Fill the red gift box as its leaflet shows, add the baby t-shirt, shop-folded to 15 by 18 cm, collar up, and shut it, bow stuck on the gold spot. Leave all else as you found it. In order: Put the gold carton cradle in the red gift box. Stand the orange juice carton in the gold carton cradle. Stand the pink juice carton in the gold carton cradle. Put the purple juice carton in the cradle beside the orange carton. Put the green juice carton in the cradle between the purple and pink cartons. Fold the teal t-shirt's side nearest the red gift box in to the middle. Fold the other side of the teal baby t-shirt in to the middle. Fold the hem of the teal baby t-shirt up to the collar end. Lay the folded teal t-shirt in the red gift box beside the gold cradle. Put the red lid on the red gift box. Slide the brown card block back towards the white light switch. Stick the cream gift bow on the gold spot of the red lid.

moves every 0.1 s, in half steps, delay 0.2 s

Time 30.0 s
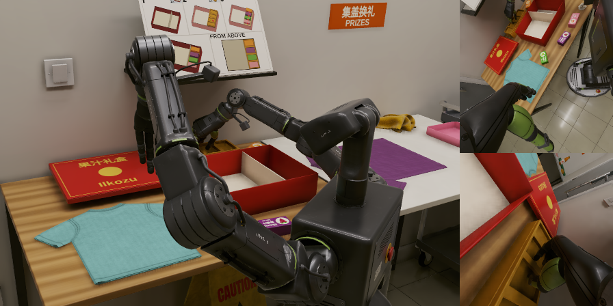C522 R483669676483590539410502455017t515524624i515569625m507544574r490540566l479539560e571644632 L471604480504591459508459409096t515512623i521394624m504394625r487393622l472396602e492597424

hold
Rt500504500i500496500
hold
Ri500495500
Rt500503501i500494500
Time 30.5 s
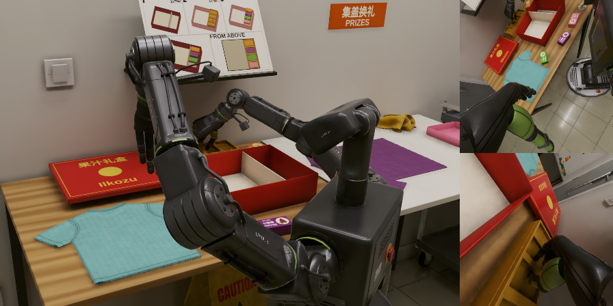C522 R483669676483590539411502455015t515526624i515568625m507544574r490540566l479539560e571644631 L471604480504591459508459409096t515512623i521394624m504394625r487393622l472396602e492597424

Rt500503501i501494500
Rt500504500i501493499
Rt500506500i501492500
Rt500506500i501493500
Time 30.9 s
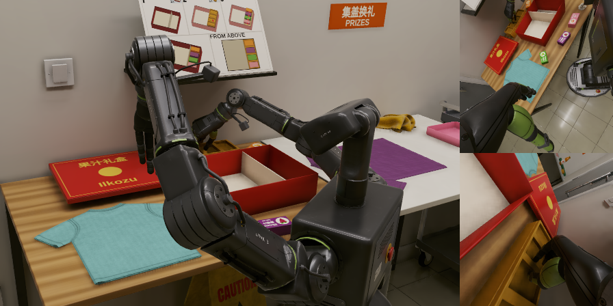C522 R483669676483590539411502455008t515530625i515563626m507544574r490540566l479539560e571644631 L471604480504591459508459409096t515512623i521394624m504394625r487393622l472396602e492597424

Ri501493500
Rt500504499i501492498
Rt501514495i503483494m500500498r500500498l500500498
Rt503523491i505475489m500500497r500500497l501500497
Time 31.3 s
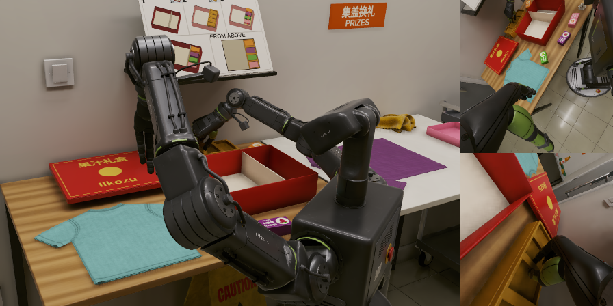C522 R483669676483590539411502455004t515533625i515560627m507544574r490540566l479539560e571644631 L471604480504591459508459409096t515512623i521394624m504394625r487393622l472396602e492597424

Rt503526489i505473487m500500497
Rt503527489i505472487m500500497r500500497l501501497
Rm500500497r500500497
Rt504525489i505472487m500500497l500500498
Rm500500497r500500497l500500498
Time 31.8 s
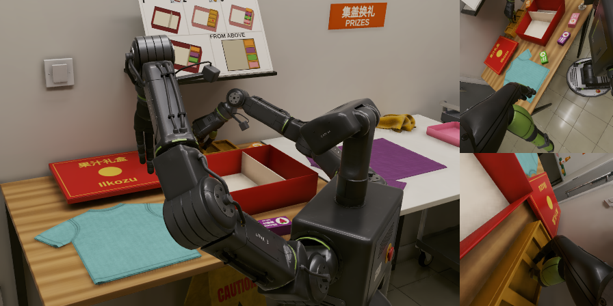C522 R483669676483590539411502455001t515535624i516558626m507544571r490540563l479539557e571644631 L471604480504591459508459409096t515512623i521394624m504394625r487393622l472396602e492597424

hold
Rm500500497r500501497l500501498
R504500499
R504496499t504525490m500500497r500501498l500501498
R506492499
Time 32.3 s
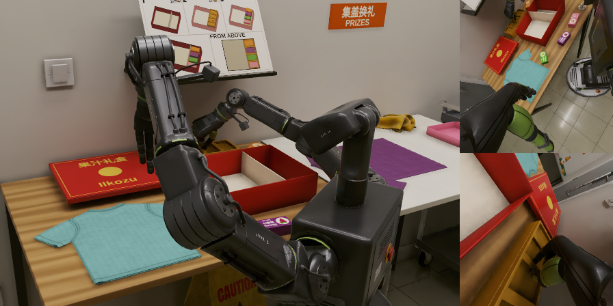C522 R483669676483590539411502455001t515535624i516558626m507544566r490540558l479540553e571644631 L471604480504591459508459409096t515512623i521394624m504394625r487393622l472396602e492597424

R504484497t504522492i505475490m500501498r500501499
R503478495t503515495i503483494m500501498r500501499l500501499
R503478494t502513496i502486495
R503482494i502487495r499501499
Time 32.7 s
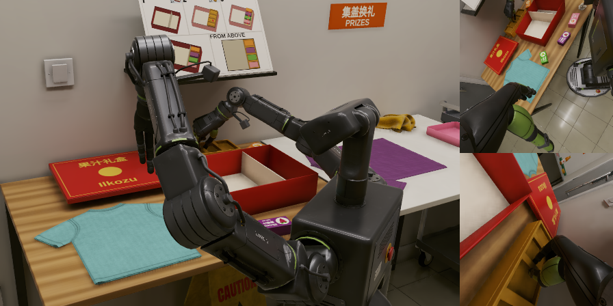C522 R484666676483591539411503455002t516534624i516557626m507545563r490542557l478541551e571643631 L471604480504591459508459409096t515512623i521394624m504394625r487393622l472396602e492597424

R501484496t501516495i503484494r499501499
R501488496t501519494i503482493
Rt502522492i504480491
Rt502524491i504477490
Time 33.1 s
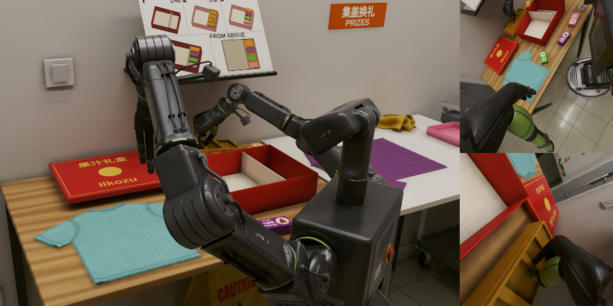C522 R484664675483591539411503455002t516534625i516557626m507545563r490542556l478542551e571642631 L471604480504591459508459409096t515512623i521394624m504394625r487393622l472396602e492597424

Rt503526489i504475488
Rt504526489i500474487
R503496495500502500500t508526489
R507494491502504502500t505523491i504477489
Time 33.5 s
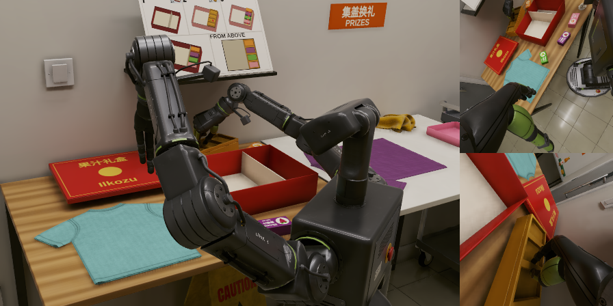C522 R484664675483591539411503455000t513537624i517554625m507545563r490543556l478542551e571642631 L471604480504591459508459409096t515512623i521394624m504394625r487393622l472396602e492597424

R512492484506506503500
R517490475508510503500t502499502i499502502m499499512r500498510l501497509
R518486471508512503500t503500502
R518486471506512503500t503501501i500500501
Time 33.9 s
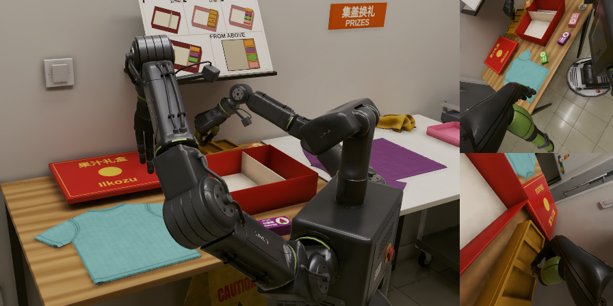C522 R485663673484589542409503459000t512542622i517550624m507545563r490542556l478542551e575642632 L471604480504591459508459409096t515512623i521394624m504394625r487393622l472396602e492597424

R518486471509512505500t502505498i500495498m500500502l500500502
R517488475508510503500t502508497i501492497m501500497r500500497l501500497e535494503
R510492484t502505499i501496499l501500497
Rt502504499m500500497
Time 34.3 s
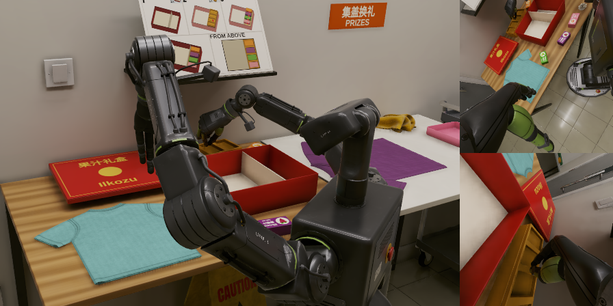C522 R489660667485586549406502467000t514540624i517551625m506544574r490541565l479539559e584643634 L471604480504591459508459409096t515512623i521394624m504394625r487393622l472396602e492597424

Rm500500497r500501498l500501498
R500498500m500500497r500501498
hold
hold
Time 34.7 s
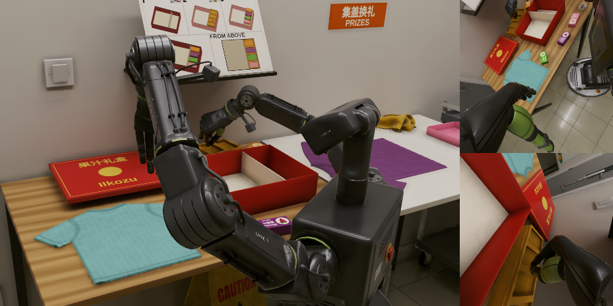C522 R490660666486585550405503468000t514540624i517551626m506544569r490541561l479540556e586642634 L471604480504591459508459409096t515512623i521394624m504394625r487393622l472396602e492597424

R503496495498506502500
R503492494495512505500
R505490491491520507500
R507486489487526508500t501504499
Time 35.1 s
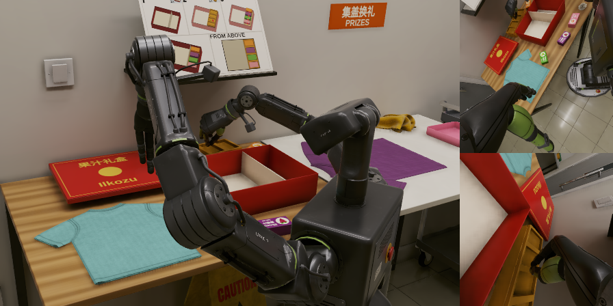C522 R490660666486586549404501471000t514540624i517551626m507544568r490541561l479540555e587642634 L471604480504591459508459409096t515512623i521394624m504394625r487393622l472396602e492597424

R508486487485528510500i500497499
R509486489485528510500
R509488489487528510500
R506488487487528510500t502503499i501497499
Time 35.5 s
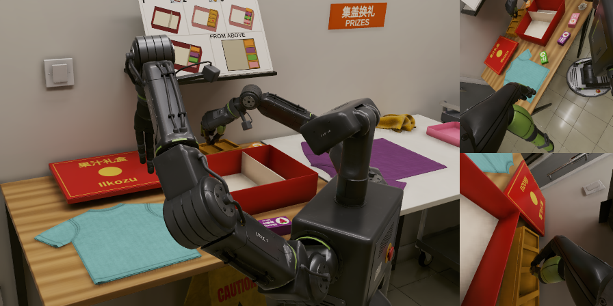C522 R491657663489590543401493490000t514540624i517551626m507544568r490541561l479540555e588642634 L471604480504591459508459409096t515512623i521394624m504394625r487393622l472396602e492597424

R507488489485528510500
R507488491485528508500
R507488491487528508500
R503490494489528510500
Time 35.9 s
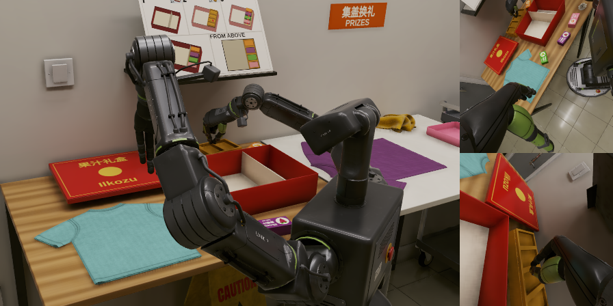C522 R493655661491593535402486511000t514540624i517551625m507544568r490541561l479540555e590641634 L471604480504591459508459409096t515512623i521394624m504394625r487393622l472396602e492597424

R502492500489528510500
R499494506489530510500i500498499
R497494510489530510500e494492499
R495496511491530509500
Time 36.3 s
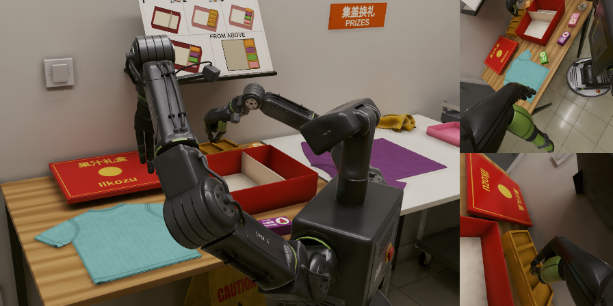C522 R493654660491596528409481536000t514540624i517551625m507544568r490541561l479540555e590641634 L471604480504591459508459409096t515512623i521394624m504394625r487393622l472396602e492597424

R495496511491530509500
R496498513491530507500
R498496514491530507500
R496496513493530509500
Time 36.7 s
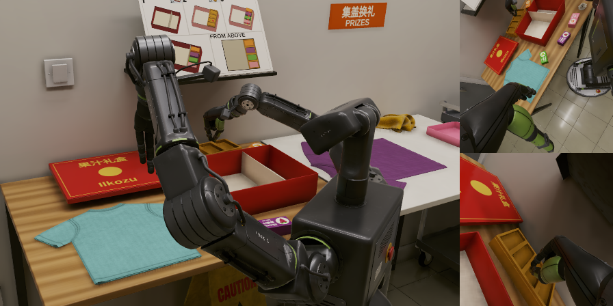C522 R492654663490597523419479554000t514540624i517552625m507544568r490541561l479540555e588640634 L471604480504591459508459409096t515512623i521394624m504394625r487393622l472396602e492597424

R495496511493530509500
R497498510491528509500
R497498510493522507500
R499498506495516505500
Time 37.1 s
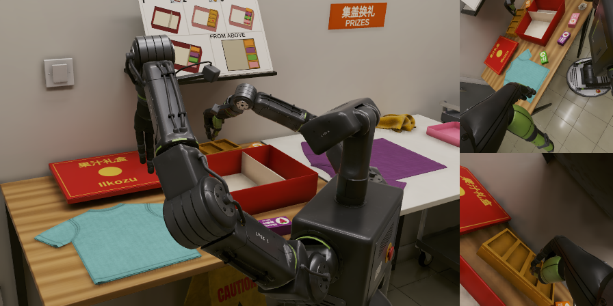C522 R491653666489598519434478572000t514540624i517552625m507544568r490541561l479540555e584640634 L471604480504591459508459409096t515512623i521394624m504394625r487393622l472396602e492597424

R500496502498510502500
hold
hold
hold
